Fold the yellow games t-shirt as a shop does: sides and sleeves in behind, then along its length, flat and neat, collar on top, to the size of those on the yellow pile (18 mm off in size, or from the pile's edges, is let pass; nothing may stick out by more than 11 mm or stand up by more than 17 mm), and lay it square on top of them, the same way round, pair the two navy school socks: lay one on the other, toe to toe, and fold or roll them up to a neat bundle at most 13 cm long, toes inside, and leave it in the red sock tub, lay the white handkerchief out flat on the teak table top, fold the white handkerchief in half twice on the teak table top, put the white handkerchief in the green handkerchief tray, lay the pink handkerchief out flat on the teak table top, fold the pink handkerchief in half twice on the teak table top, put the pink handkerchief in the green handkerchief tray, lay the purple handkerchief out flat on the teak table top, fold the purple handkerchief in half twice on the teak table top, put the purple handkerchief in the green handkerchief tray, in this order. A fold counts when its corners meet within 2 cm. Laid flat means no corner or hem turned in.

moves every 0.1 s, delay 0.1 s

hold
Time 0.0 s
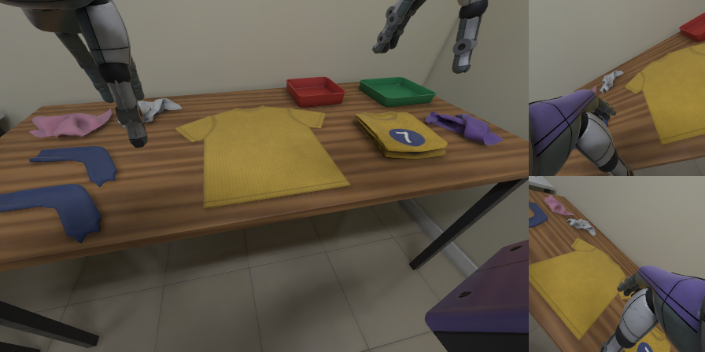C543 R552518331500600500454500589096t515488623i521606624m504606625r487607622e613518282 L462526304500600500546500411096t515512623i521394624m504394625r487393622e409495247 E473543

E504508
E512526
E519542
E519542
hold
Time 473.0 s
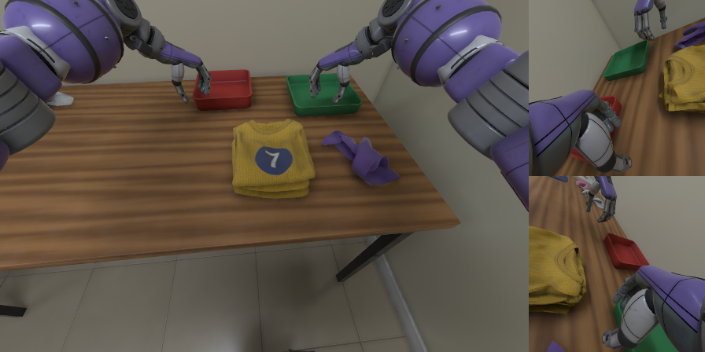C552 R541577382499600500418500558046t515516624i521577626m504578625r487578621e569533298 L451577384501600500427500431046t515484625i521422626m504423625r487422622e424530296 E500552

hold
R500500500
R501500499t500499500i500501500 L500500499t500501500m500499500
R504499493500503500500 L498498494500497501500
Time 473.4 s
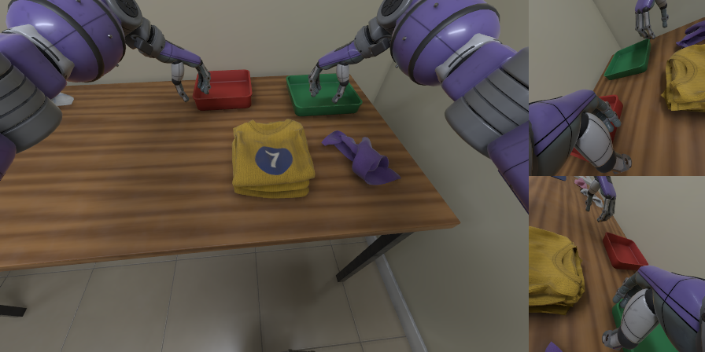C552 R541577383499600500419500558046t515516624i521577626m504578625r487578621e568533298 L450577385500600500427500431047t515484625i521422626m504423625r487422622e426530297 E500552

R507496484500507500500t500498500i500502500m500502500r500502500 L495496488500494501500t500502500i500498500m500498500r500499500
R511494474500509500500e552504477 L492494480500492500500e459492481
R513494469500511500500t500498500i500502500m500503500r500503500 L491493475500490500500t500502500i500498500m500498500r500497499
R515493464500513500500i500502500 L489493471500488500500i500498500m500498500
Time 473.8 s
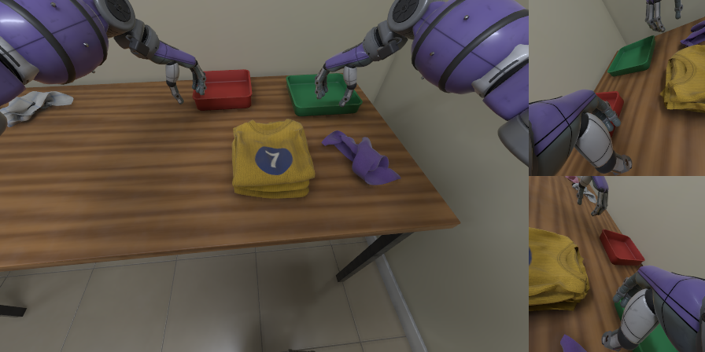C552 R545576375500600500425500566050t515515624i521579626m504579625r487580621e583535292 L448575379499600500434500425050t515486625i521421626m504421625r487421622e414528292 E500552

R516492461500514500500t501498500i500502500m500502500r500502500 L488492469500487499500t500502500i500498500m500498500r500497500
R516491460500514501500t501497500i500502500m500502500r500502500 L489491468500487499500t500503500i500498500m500498500
R516492460499515501500i500502500r500502500 L489492468499487500500i500498500m500498500r500498500
R515492463499514500500t500497500i500502500m500502500r500502500 L490492471499488500500t501503500i500498500m500498500r501498500
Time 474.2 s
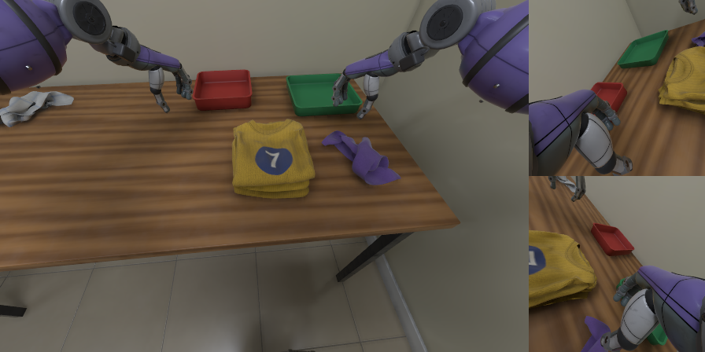C552 R552572359500600501441499581055t515512624i521581626m504582625r487582621e603534278 L443572366499600501450501413055t514488625i521419626m504418625r487418622e398524280 E500552

R514493467499512500500i500502500m500502500r500502500 L490493474499489499500i500498500m500498500
R511494473499510500500i500502500e517492477 L491494479499491500500i500498500m500498500r500498500e487493481
R509495480499508500500t500499500 L493495484500493500500t500501500r500499500
R505497489 L497497491
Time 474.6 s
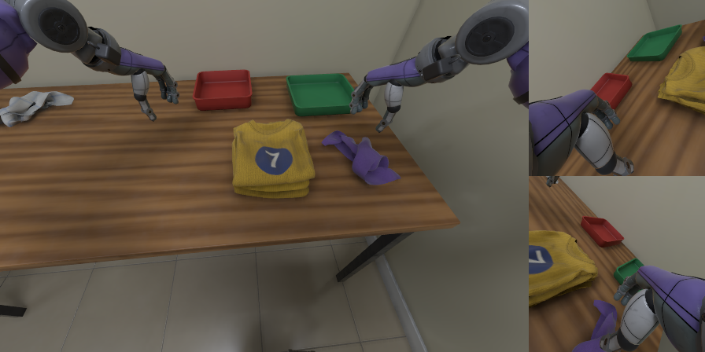C552 R557569345501600501456500590059t515510624i521584626m504584625r487584621e613532266 L439569355499600501464500407059t515490625i521416626m504416625r488415622e389521271 E500552

L499500497499499500500
hold
hold
hold
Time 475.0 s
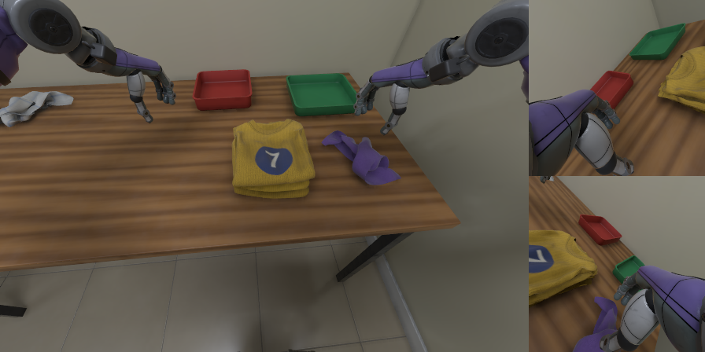C552 R558569344501600500458500591059t515509624i521584626m504584625r487584621e614531263 L438569354499600500466500406060t515491625i521416626m504416625r488415622e388521269 E500552

B499501500
R500500500 B499502500
B500504500
B500506501
L500501501 B499508501
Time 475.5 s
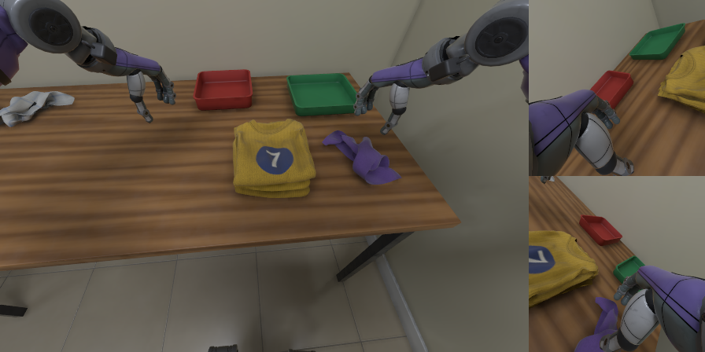C552 R558569344500600500458500591059t515509624i521584626m504584625r487584621e614531264 L438568354499600500466500406060t515491625i521416626m504416625r488415622e388521269 E500552

B499510501
B499511500
B499513501
B499514501
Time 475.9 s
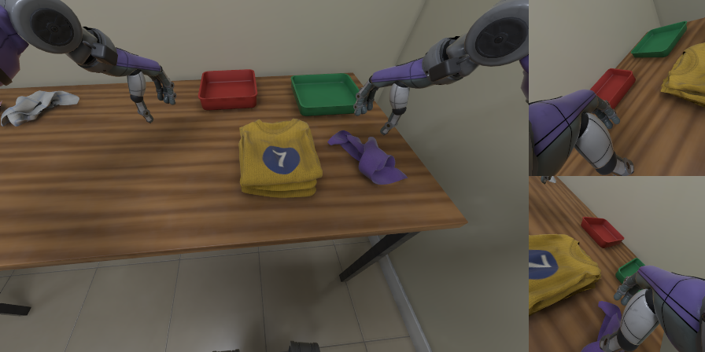C552 R558569344501600500458500591059t515509624i521584626m504584625r487584621e614531264 L438569354499600500466500406060t515491625i521416626m504416625r488415622e388521269 E500552

B499516501
B498518501
B498520502
B498521502
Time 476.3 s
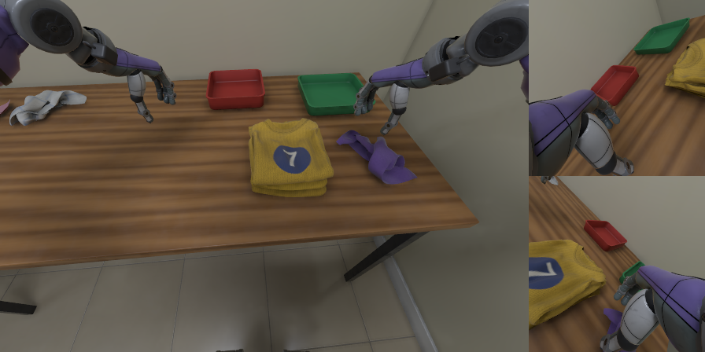C552 R558569344500600500458500591059t515509624i521584626m504584625r487584621e614531263 L438569354499600500466500406060t515491625i521416626m504416625r488415622e388521269 E500552

B498522501
B498524501
B498525502
B497527502
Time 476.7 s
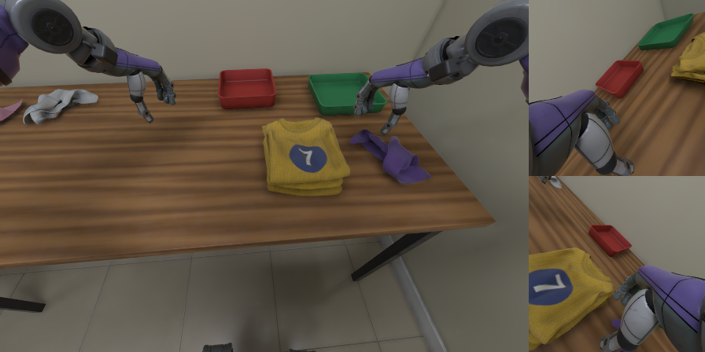C552 R558569344501600500458500591059t515509624i521584626m504584625r487584621e614531263 L438569354499600500466500406060t515491625i521416626m504416625r488415622e388521269 E500552

B497528502
B497529502
B497530502
B497532502
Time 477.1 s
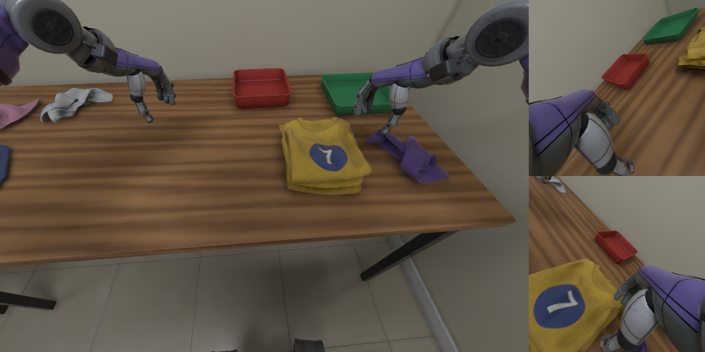C552 R558569344501600500458500591059t515509624i521584626m504584625r487584621e614531264 L438569354499600500466500406060t515491625i521416626m504416625r488415622e388521269 E500552

B497533503
B497533503
B497534502
B497536502
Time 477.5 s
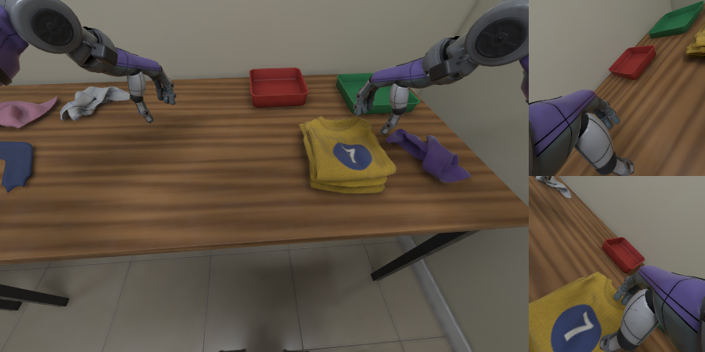C552 R558569344501600500458500591059t515509624i521584626m504584625r487584621e614531263 L438569354499600500466500406060t515491625i521416626m504416625r488415622e388521269 E500552

B497537503
B496538503
B496538503
B496539503
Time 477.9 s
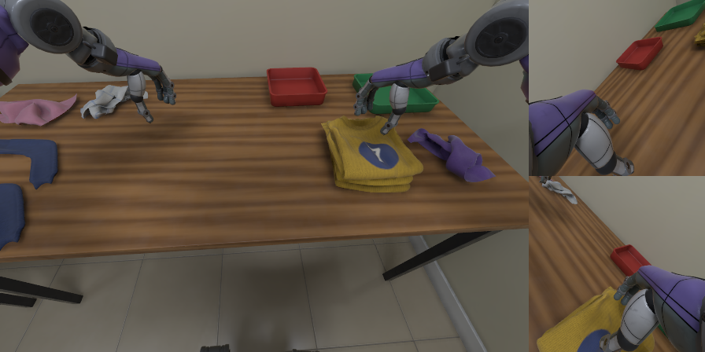C552 R558569344501600500458500591059t515509624i521584626m504584625r487584621e615531263 L438569354499600500466500406060t515491625i521416626m504416625r488415622e388521269 E500552

B497540503
B497540503
B496541503
B496541503
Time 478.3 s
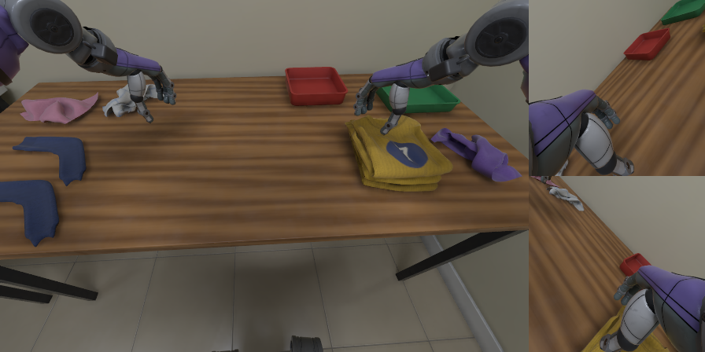C552 R558569344501600500458500591059t515509624i521584626m504584625r487584621e614531263 L438569354499600500466500406060t515491625i521416626m504416625r488415622e388521269 E500552

B496541503
B496542503
B496542503
B496542503
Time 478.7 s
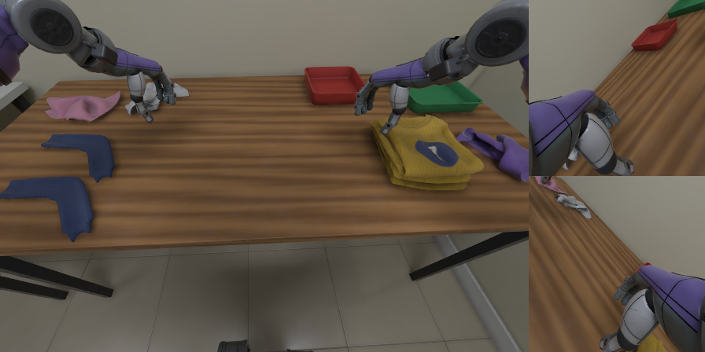C552 R558569344501600500458500591059t515509624i521584626m504584625r487584621e614531263 L438569354499600500466500406060t515491625i521416626m504416625r488415622e388521269 E500552

B496542503
B496542503
B496541503
B496542503
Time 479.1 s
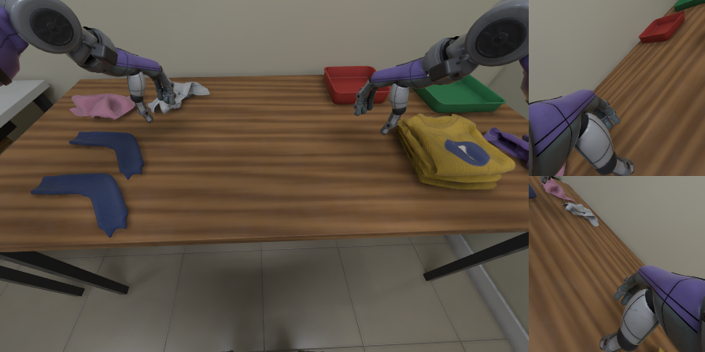C552 R558569344501600500458500591059t515509624i521584626m504584625r487584621e614531263 L438569354499600500466500406060t515491625i521416626m504416625r488415622e388521269 E500552

B496542503
B497540503
B497540503
B496540502
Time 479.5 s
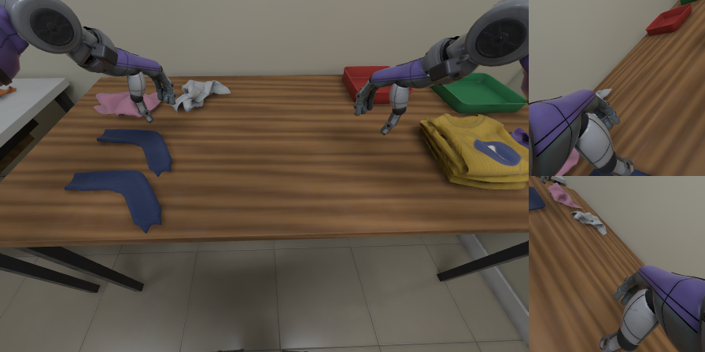C552 R558569344501600500458500591059t515509624i521584626m504584625r487584621e615531264 L439569354500600500466500406060t515491625i521416626m504416625r488415622e388521269 E500552

B496539502
B496538503
B497538503
B497537503
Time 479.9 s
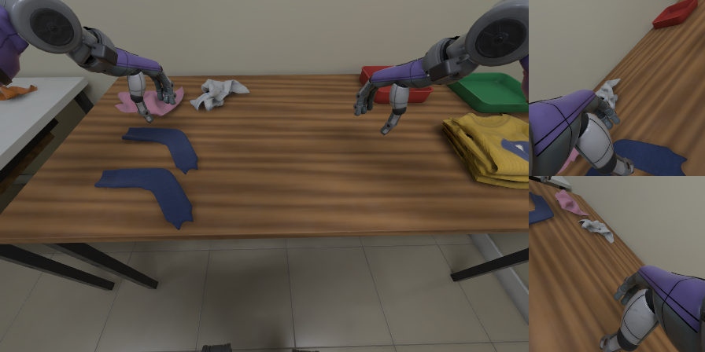C552 R558569344501600500458500591059t515509624i521584626m504584625r487584621e614531264 L438569354499600500466500406060t515491625i521416626m504416625r488415622e388521269 E500552

L500500500 B497537503
B496535502
B496535502
B497534502
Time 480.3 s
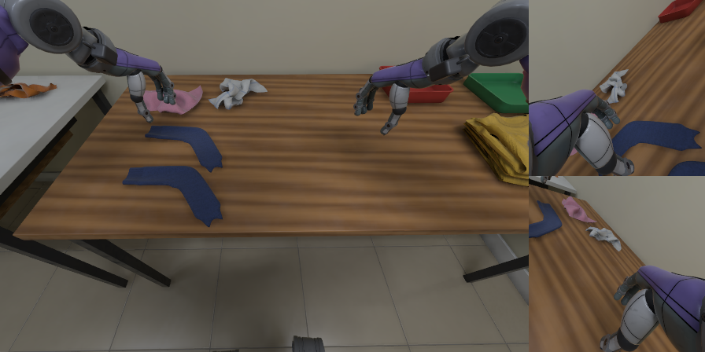C552 R558569344501600500458500591059t515509624i521584626m504584625r487584621e614531263 L438569354499600500466500406060t515491625i521416626m504416625r488415622e388521269 E500552

B497532503
B497530502
B497530502
B498529502
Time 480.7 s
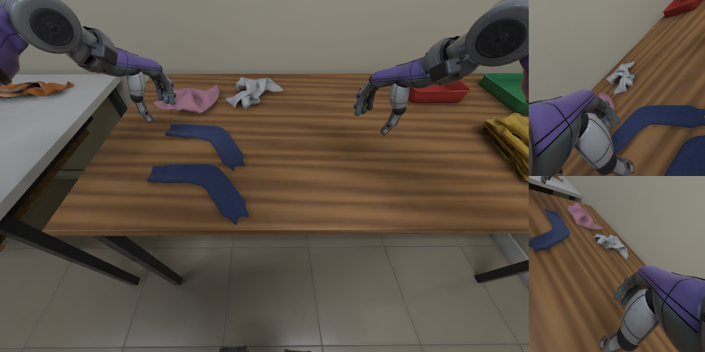C552 R558569344501600500458500591059t515509624i521584626m504584625r487584621e614531263 L438569354499600500466500406060t515491625i521416626m504416625r488415622e388521269 E500552

B498528502
B498526502
B497525502
B497523502
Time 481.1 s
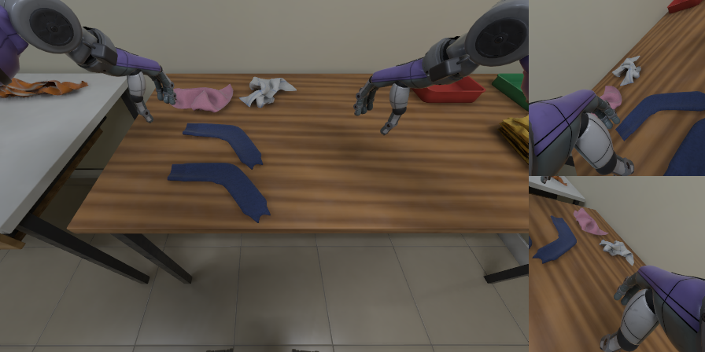C552 R558569344501600500458500591059t515509624i521584626m504584625r487584621e614531263 L438569354499600500466500406060t515491625i521416626m504416625r488415622e388521269 E500552

B498521502
B499520501
B499518501
B498517501
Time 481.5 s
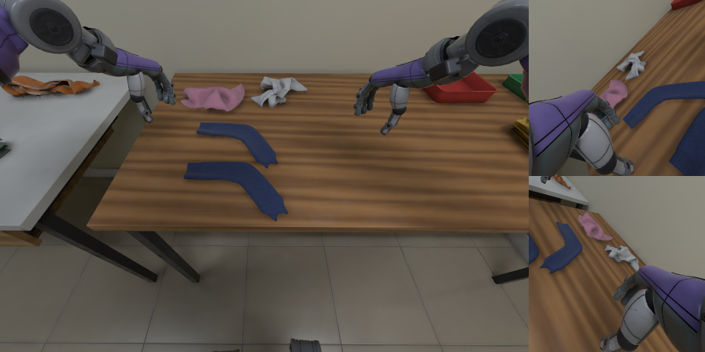C552 R558569344501600500458500591059t515509624i521584626m504584625r487584621e614531263 L438569354499600500466500406060t515491625i521416626m504416625r488415622e388521269 E500552

B498515501
B499514501
B499512501
B499510501
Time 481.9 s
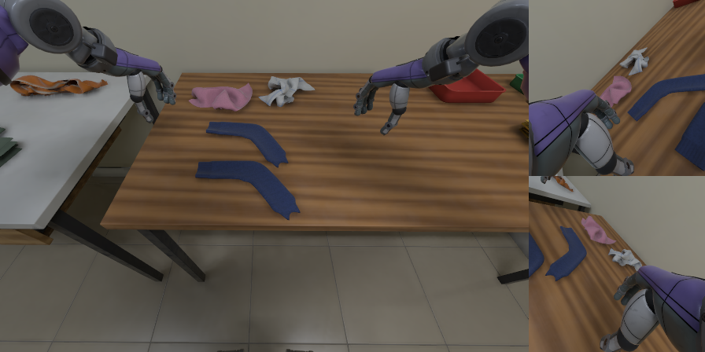C552 R558569344501600500458500591059t515509624i521584626m504584625r487584621e614531264 L438569354499600500466500406060t515491625i521416626m504416625r488415622e388521269 E500552

B499508501
B499507500
B500505500
B500503500
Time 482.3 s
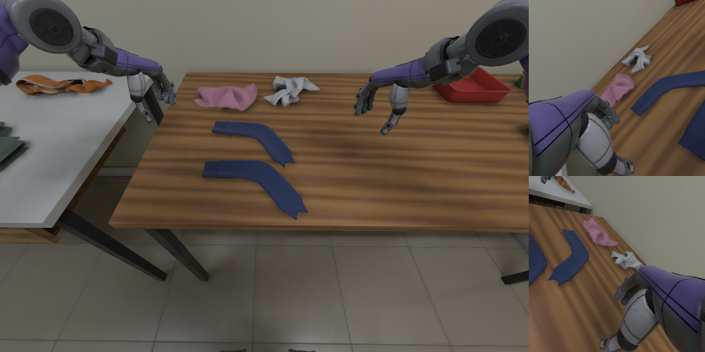C552 R558569344501600500458500591059t515509624i521584626m504584625r487584621e614531263 L438569354499600500466500406060t515491625i521416626m504416625r488415622e388521269 E500552

hold
hold
R497500500500497500500m500501500r500501500 L504501503
R494501500500494500500t500499500i500501500 L507502507500499500500
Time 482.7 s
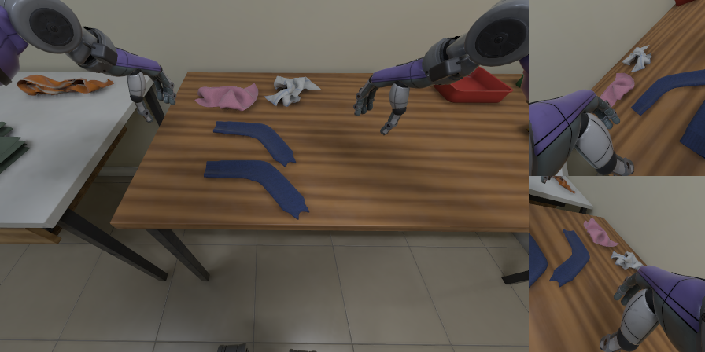C552 R558569344501600500458500591059t515509624i521584626m504584625r487584621e614531263 L438569354499600500466500406060t515491625i521416626m504416625r488415622e388521269 E500552

R492501500500493500500 L510503509
R491501500500492500500m500501500r500501500 L511504509500499500500t500501500i500499500m500499500r500499500
R490501500500491500500 L511504510500498500500
R488502500500490500500t500499500i500501500m500501500r500501500 L512504511
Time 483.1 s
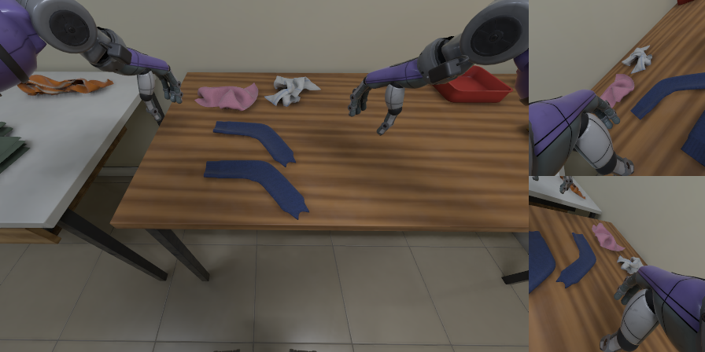C552 R555569344501600500449500586061t515509624i521585626m504585625r487585621e613531265 L442570357499600500467500406060t515491625i521416626m504416625r488415622e391521273 E500552

R488502500500489500500 L514504512500498500500
R488503500500488500500t500498500i500501500m500501500r500501500 L515505513
R487504501500487501500t500499500 L515506514500498500500
R485504501500486501500t500498500i500501500m500502500r500502500 L515506514501498500500t500501500i500499500m500499500r500499500
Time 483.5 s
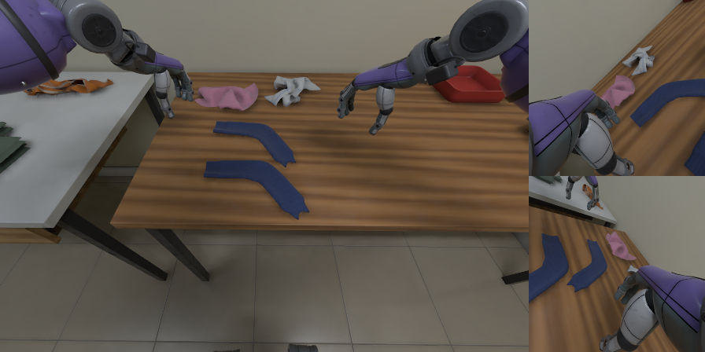C552 R550570344501600500436500576063t515508624i521586626m504586625r487586621e611532268 L448572362499600500470499405061t515491625i521415626m504415625r488414622e396521279 E500552

R484504502500485500500t500499500 L516506514501498500500
R485504502500485500500t500499500i500502500 L516506514500498500500
R484505502500485500500t500499500 L516507515500497500500
R484506503500484500500t500498500i500502500m500501500r500501500 L516508515t500501500i500499500m500499500r500499500e519500514
